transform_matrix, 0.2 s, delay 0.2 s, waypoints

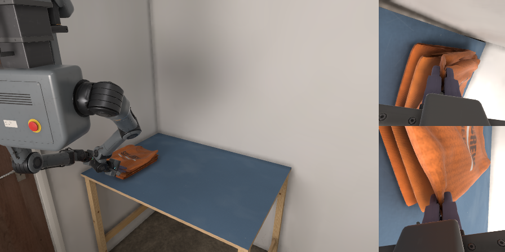R 516 -3 70, 78 -25 -58, 55 -18 82, 9. L 599 207 68, 81 -14 -57, 56 -10 82, 8. Base. Camera -723 -718 892, 91 21 -37, 22 -97 -1
right matrix: 0.306 0.548 0.779 0.516 0.952 -0.176 -0.250 -0.003 0.000 0.818 -0.575 0.070; gripper: 0.009
left matrix: 0.174 0.563 0.808 0.599 0.985 -0.103 -0.140 0.207 0.005 0.820 -0.572 0.068; gripper: 0.008
base: 0.000 0.000 0.000

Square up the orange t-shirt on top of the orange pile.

right matrix: 0.305 0.551 0.777 0.516 0.952 -0.175 -0.250 -0.003 -0.002 0.816 -0.578 0.068; gripper: 0.007
left matrix: 0.174 0.565 0.806 0.599 0.985 -0.103 -0.140 0.207 0.004 0.818 -0.575 0.066; gripper: 0.007
